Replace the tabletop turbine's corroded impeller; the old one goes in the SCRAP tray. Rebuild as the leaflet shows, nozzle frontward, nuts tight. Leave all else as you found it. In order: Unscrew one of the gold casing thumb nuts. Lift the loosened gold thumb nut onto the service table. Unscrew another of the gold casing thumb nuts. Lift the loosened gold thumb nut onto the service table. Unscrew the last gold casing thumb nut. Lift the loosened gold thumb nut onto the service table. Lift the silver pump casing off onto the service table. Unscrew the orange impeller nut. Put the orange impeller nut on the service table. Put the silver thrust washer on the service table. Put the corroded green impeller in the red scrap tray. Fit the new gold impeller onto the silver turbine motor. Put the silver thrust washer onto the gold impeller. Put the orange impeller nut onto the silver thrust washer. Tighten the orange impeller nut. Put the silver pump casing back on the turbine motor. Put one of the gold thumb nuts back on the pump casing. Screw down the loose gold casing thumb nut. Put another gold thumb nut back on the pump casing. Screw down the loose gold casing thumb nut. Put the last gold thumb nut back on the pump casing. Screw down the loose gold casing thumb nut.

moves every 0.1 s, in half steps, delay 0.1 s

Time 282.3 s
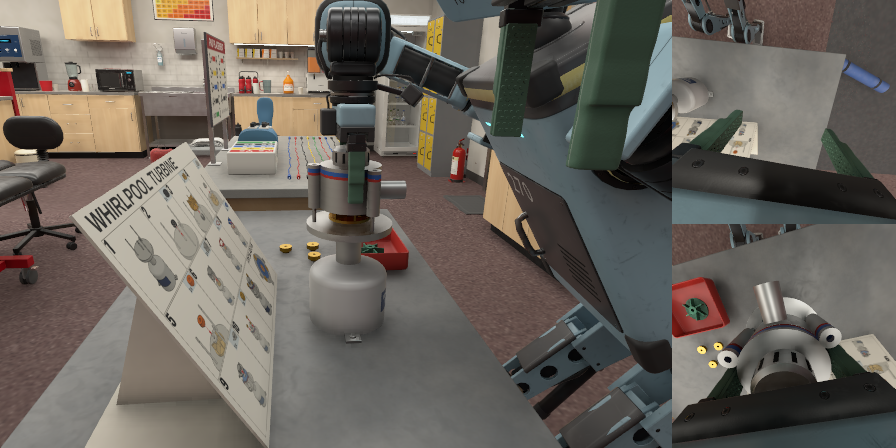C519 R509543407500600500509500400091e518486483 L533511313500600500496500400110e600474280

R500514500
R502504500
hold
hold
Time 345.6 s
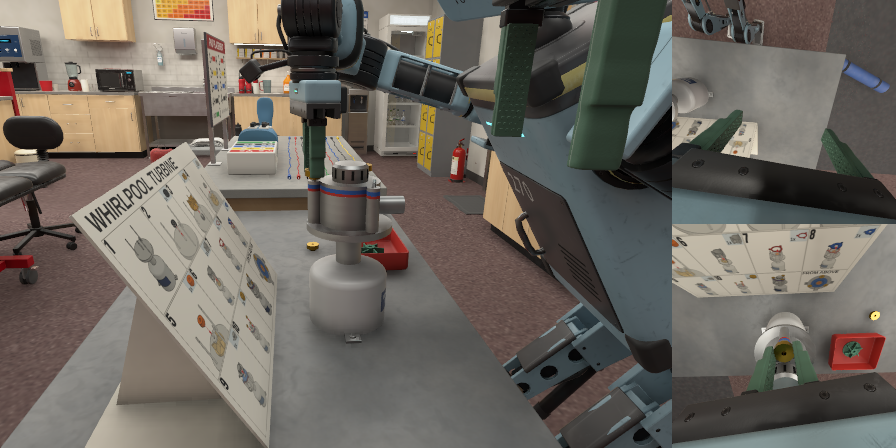C519 R495535405500600500482500598025e515493478 L533511313500600500496500400110e600474280

R500500500500604500500e506482502
R500500500500606498500
R500500500500606498500e506480500
R500500500500604498500
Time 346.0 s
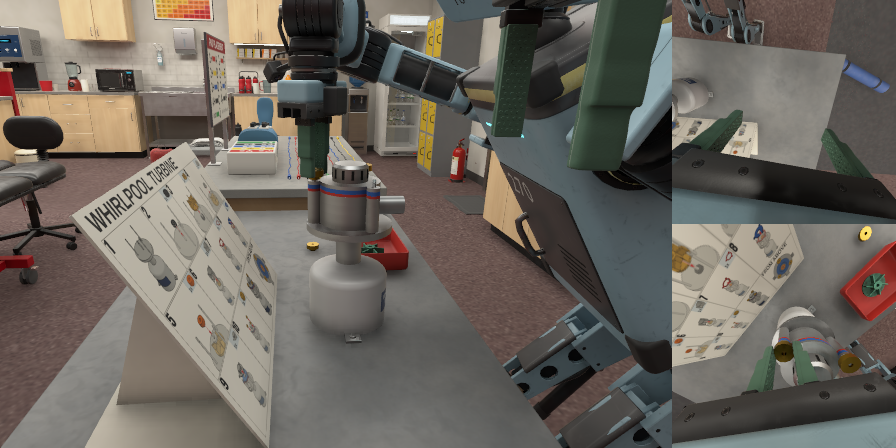C519 R495535406500600500558500582025e517490479 L533511313500600500496500400110e600474280

R500500500500604498500
R500500500500606498500e506482496
R500500500500606498500
R500500500502606498500e510478499
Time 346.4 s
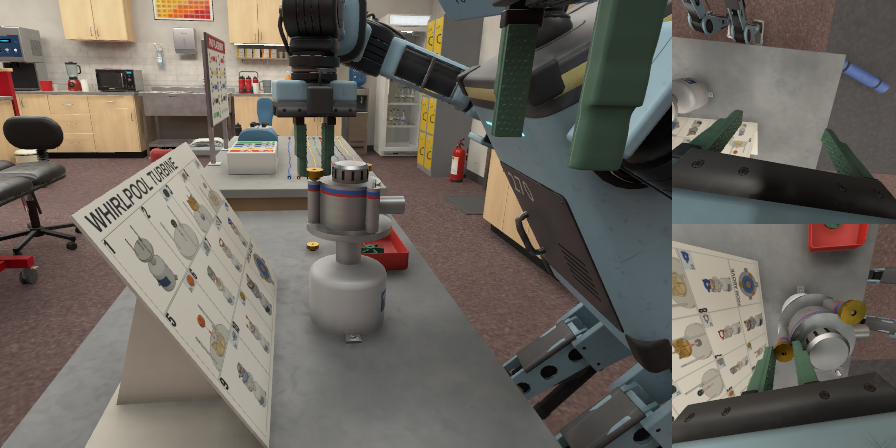C519 R495535406499600500599501516025e518486479 L533511313500600500496500400110e600474280

R500500500500604498500
R500500500500604498500e510476495
R500500500500606498500
R500500500500606498500
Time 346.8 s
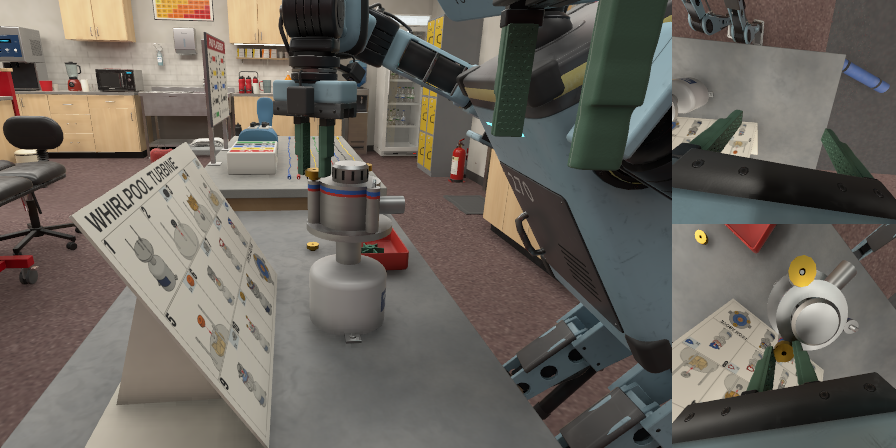C519 R495535406499600500581501441025e520481478 L533511313500600500496500400110e600474280

R500500500500606498500e512476495
R500500500500604498500
R500500500500604498500e514474493
R500500500500606500500
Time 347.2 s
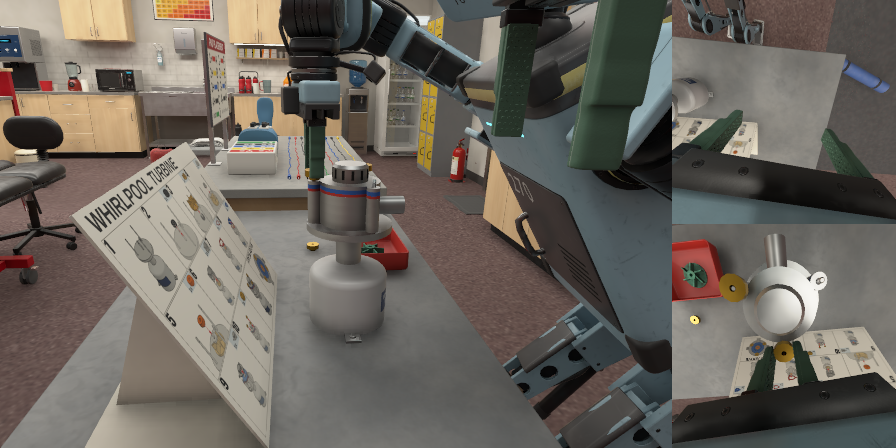C519 R495535406500600500514500401025e522476477 L533511313500600500496500400110e600474280

R500500500500606500500
R500500500500598500500e517474489
R500500500500560500500
R500500500500520500500
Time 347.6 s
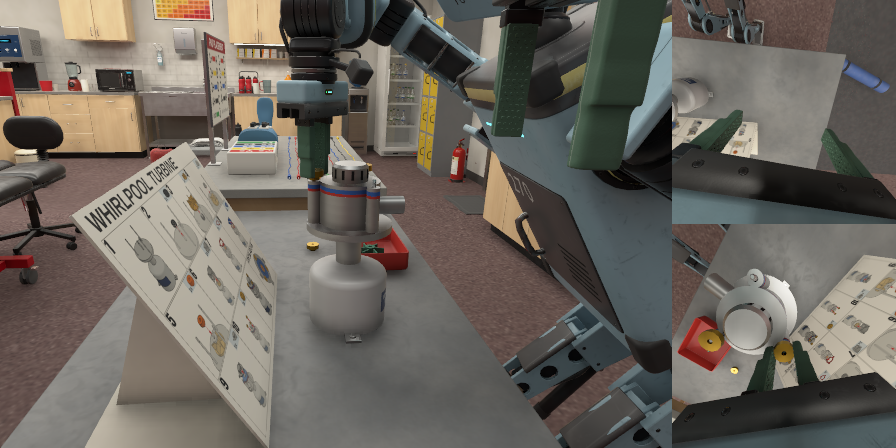C519 R495535406500600500440500420025e526470475 L533511313500600500496500400110e600474280

hold
hold
R500490500500456500510e483526513
R500480500500412500500e477536515
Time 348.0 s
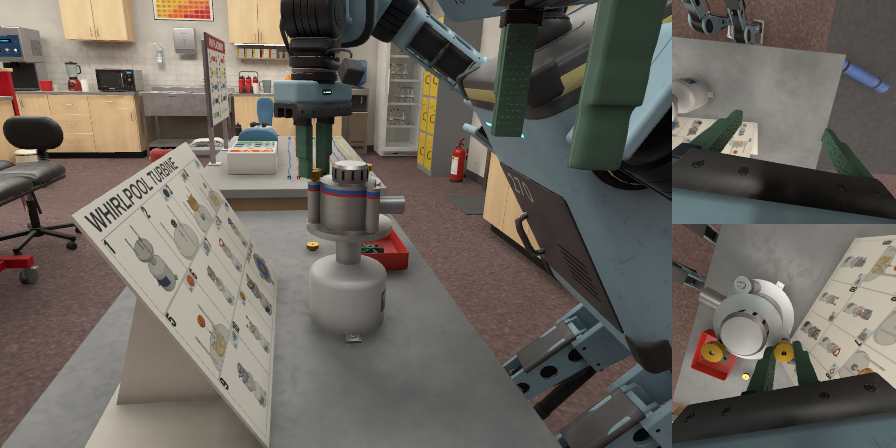C519 R495535406500600500433500426025e526469475 L533511313500600500496500400110e600474280

R498474502500396500500e485524509
R500476500500394500500e490516503
R500486500500394500500e490518503
R500496500500396500500e488524503
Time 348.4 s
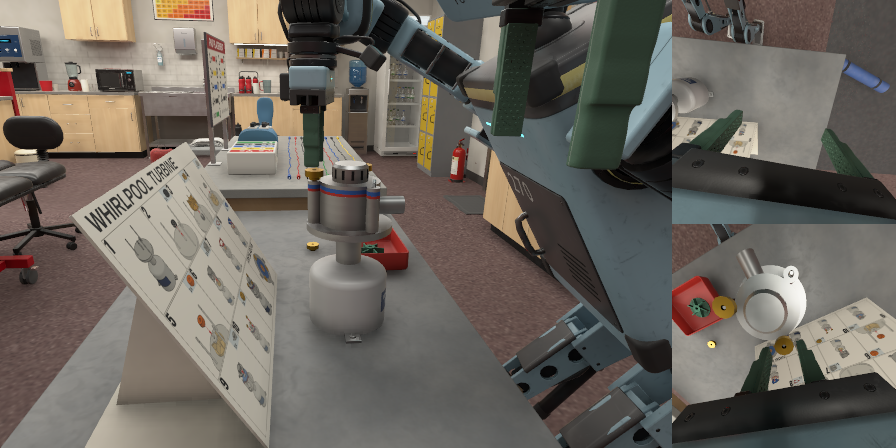C519 R495530406500600500499500400035e523475477 L533511313500600500496500400110e600474280

R500500500500396500500
R500500500500396502500e490520501
R500500500500394502500
R500500500500394500500e492520501
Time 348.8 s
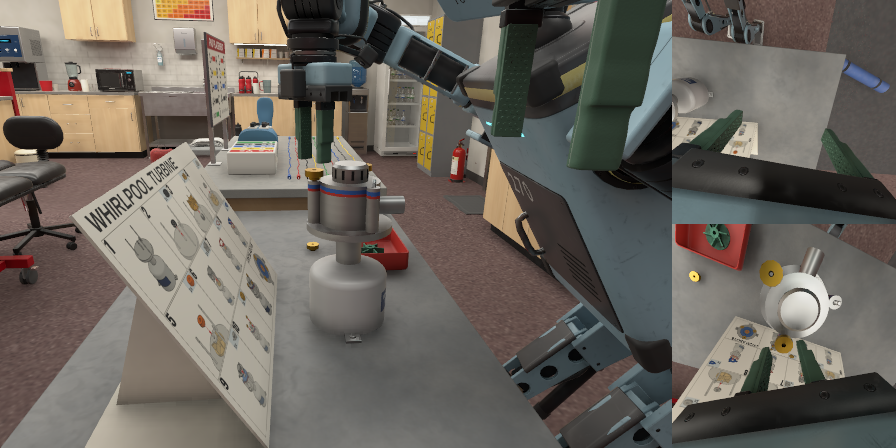C519 R495530406500600500571500429035e520480478 L533511313500600500496500400110e600474280

R500502500500396500500e496510500
R500500500500396500500
R500500500500394500500e494514500
R500500500500394500500
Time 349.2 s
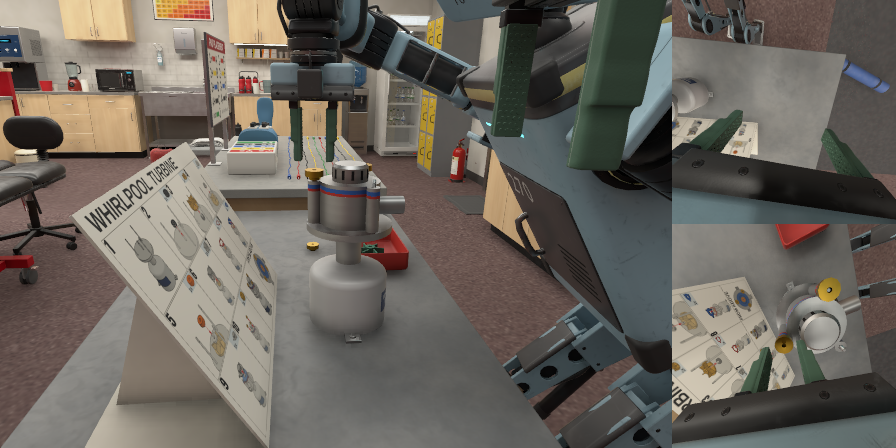C519 R495530406500600500600500501035e519484478 L533511313500600500496500400110e600474280

R500500500500394502500
R500502500498396502500e494516502
R500500500498396500500
R500498500500396500500
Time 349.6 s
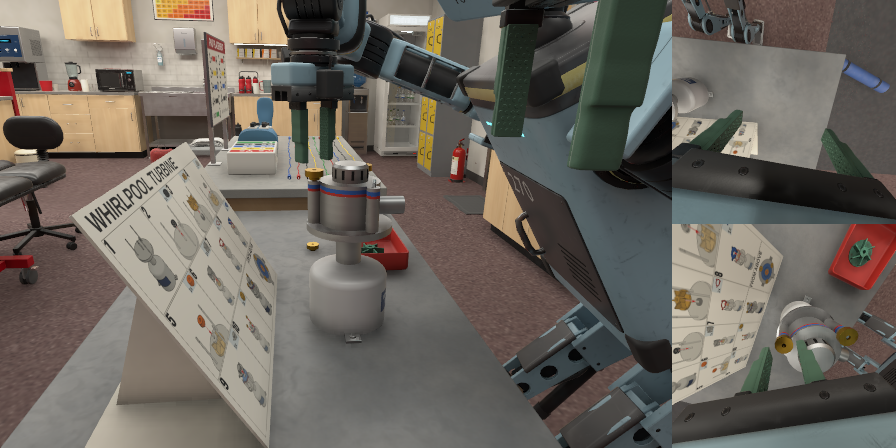C519 R495530406500600500569500573035e517488478 L533511313500600500496500400110e600474280

R500500500500394500500e496512498
R500502500500396502500
R500500500500394502500
R500502500500394500500e496514498
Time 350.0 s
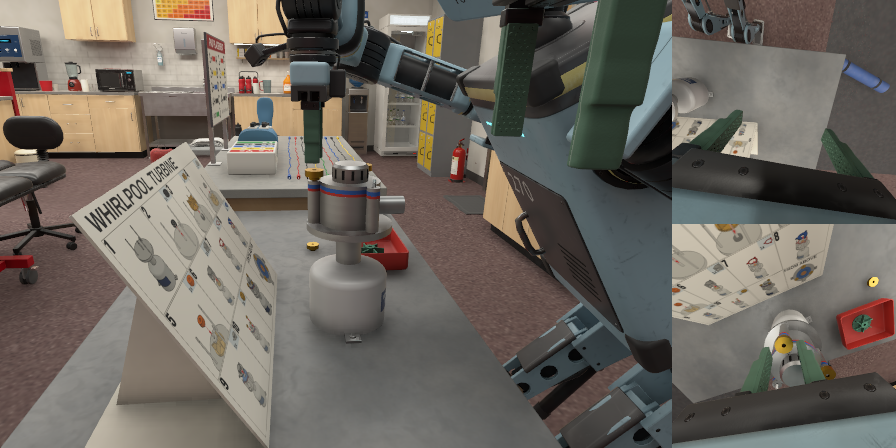C519 R495530406500600500497500600035e516491478 L533511313500600500496500400110e600474280

R500510498500396500500
R500516500498402500500
R500524500498438500500
R500526500
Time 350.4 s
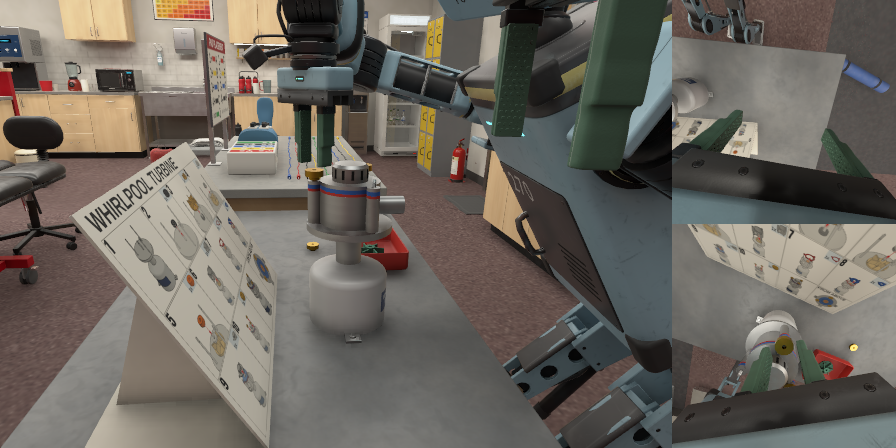C519 R495532405500600500427500569035e515495477 L533511313500600500496500400110e600474280

R500518500
hold
hold
hold
R500500500502544500481e504486502
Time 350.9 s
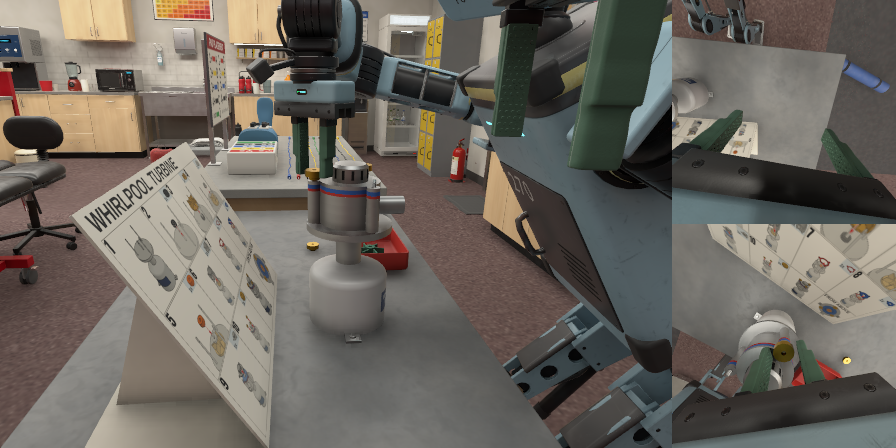C519 R495535406500600500421500562035e514498478 L533511313500600500496500400110e600474280

R500500500502588500500
R500500500500604500500
R500500500500604500500e504484502
R500500500500604500500
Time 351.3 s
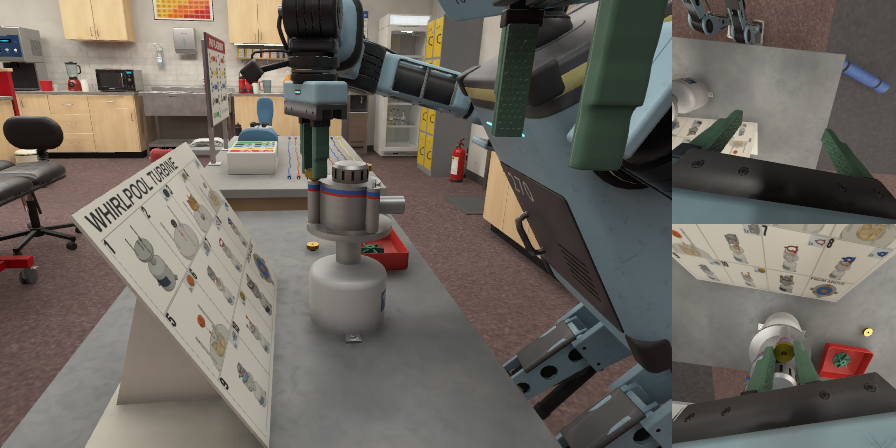C519 R495535406500600500463500593026e515496478 L533511313500600500496500400110e600474280

R500500500500606498500
R500500500500606498500e504484500
R500500500500604500500
R500500500502604500500
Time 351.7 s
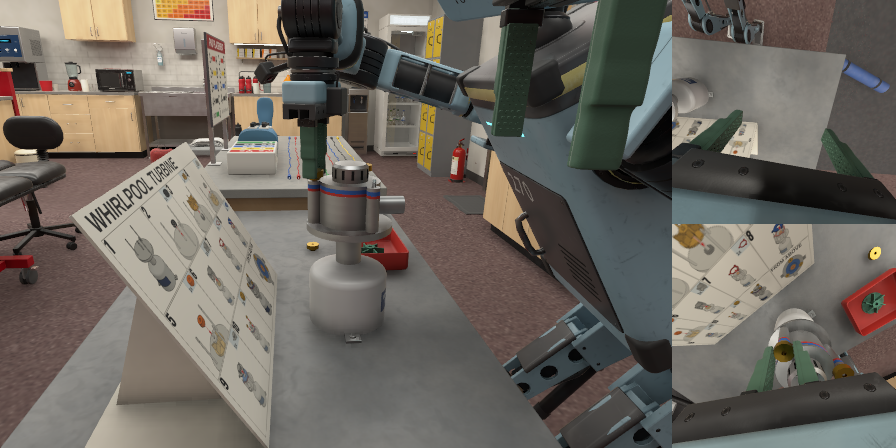C519 R495535405500600500541500591025e516492479 L533511313500600500496500400110e600474280

R500500500502606498500e506484500
R500500500500606498500
R500500500500606498500
R500500500500604498500e506480498
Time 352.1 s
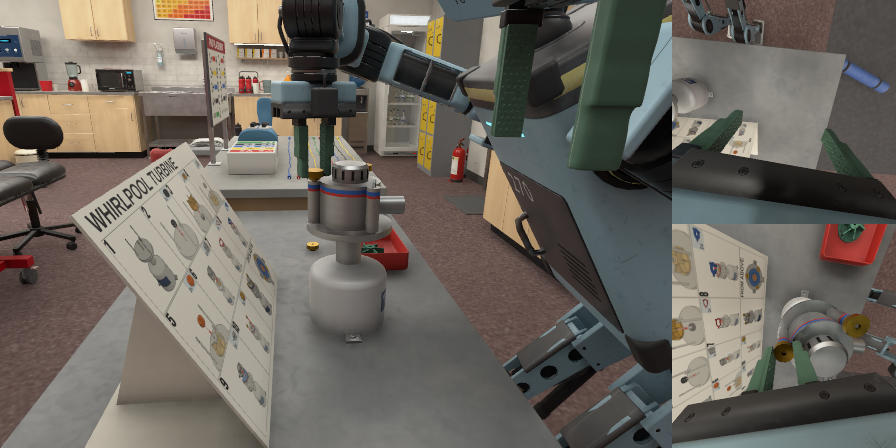C519 R495535406500600500594500535025e517489479 L533511313500600500496500400110e600474280

R500500500500604498500
R500500500500604498500
R500500500500606498500e508478497
R500500500500606498500
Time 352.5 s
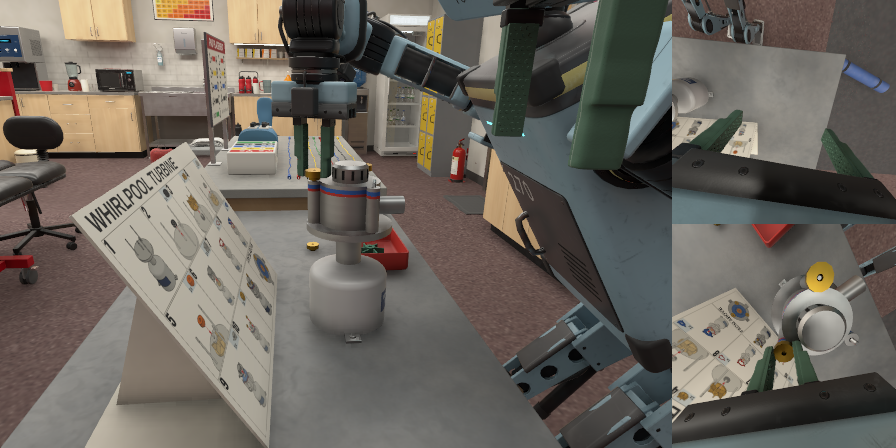C519 R495536406499600500591501458025e518485479 L533511313500600500496500400110e600474280

R500500500500606498500
R500500500500604498500e510478497
R500500500500604498500
R500500500500604498500e514472495
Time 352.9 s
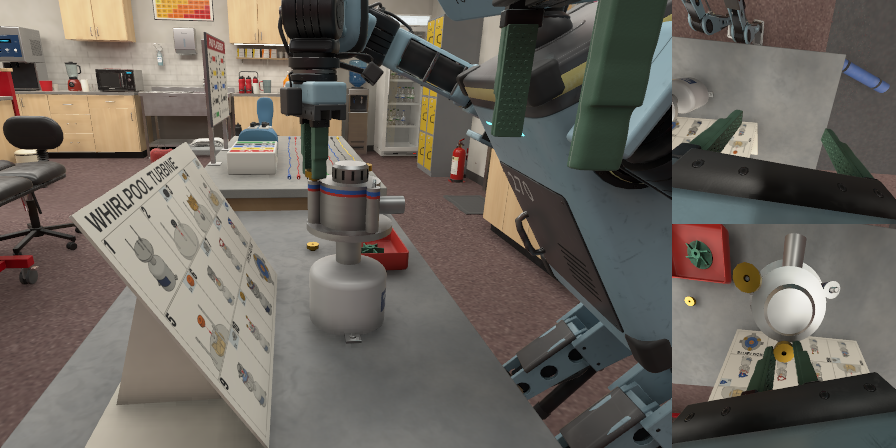C519 R495536406500600500533500406025e520480478 L533511313500600500496500400110e600474280

R500500500500606500500
R500500500500606500500
R500500500500598500500
R500500500500560500500
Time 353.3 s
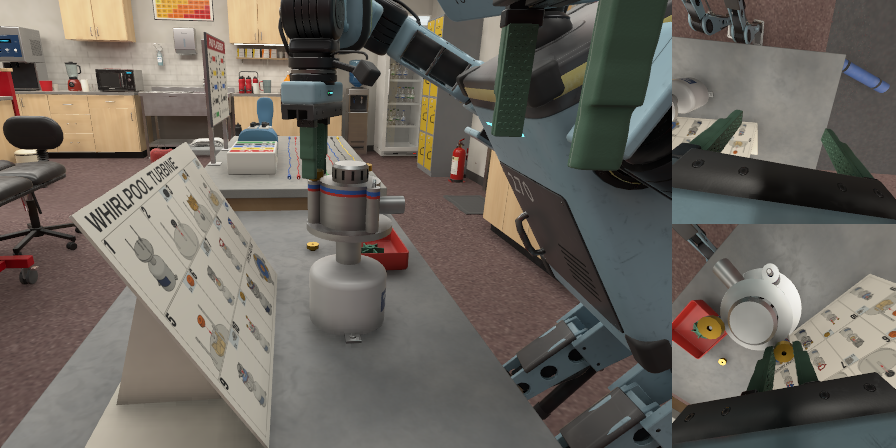C519 R495536406500600500455500410025e523475477 L533511313500600500496500400110e600474280

R500500500500520500500
hold
hold
R500490500500456500510e500500500
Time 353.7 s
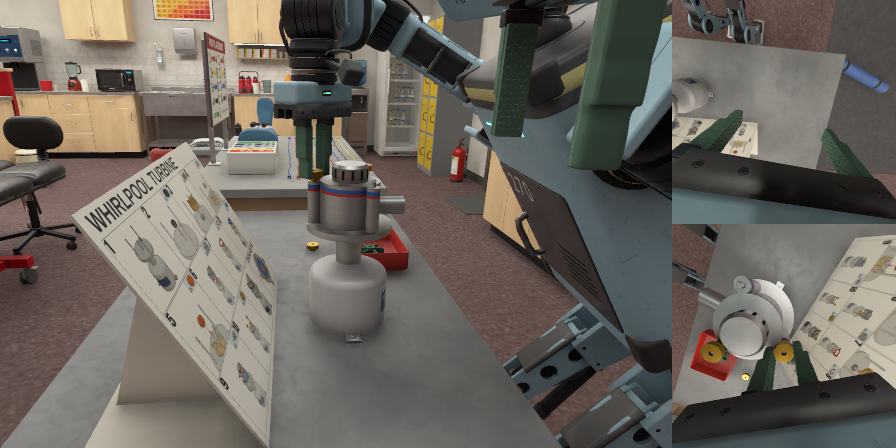C519 R495536406500600500433499426025e524473477 L533511313500600500496500400110e600474280

R500480500500412500500e496508504
R500472500500396500500e492514503
R500476500500394500500e490518503
R500486500500394500500e490520503
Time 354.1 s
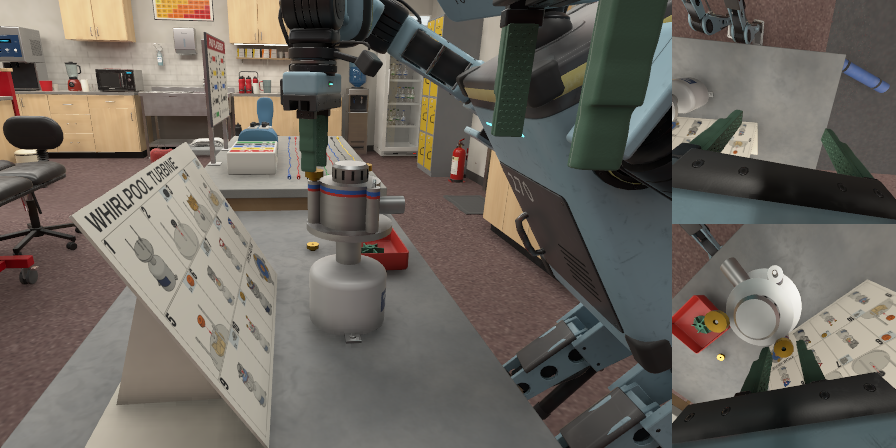C519 R495532405500600500479500402035e523475477 L533511313500600500496500400110e600474280

R500494500500396500500e490522503
R500500500500396500500
R498500502500394502500e490520501
R500500502500396502500
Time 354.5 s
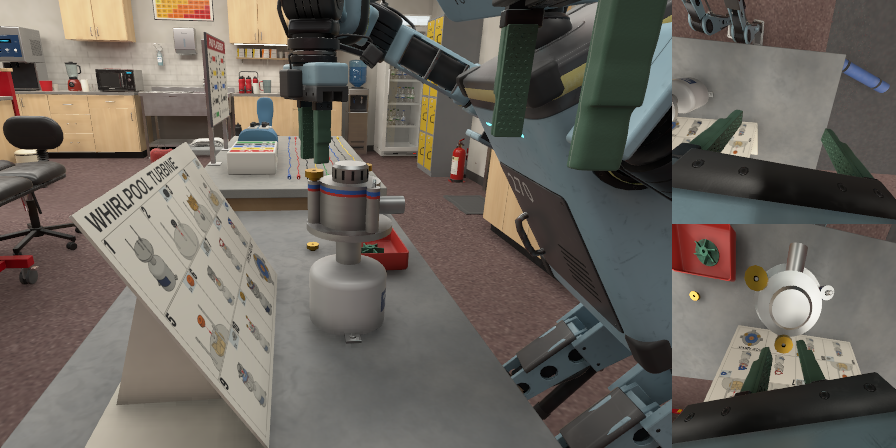C519 R495530405500600500556500417035e520480478 L533511313500600500496500400110e600474280

R502500500500396500500
R500502500500396500500e492520499
R498502500500394500500
R500500500500394500500e494516500
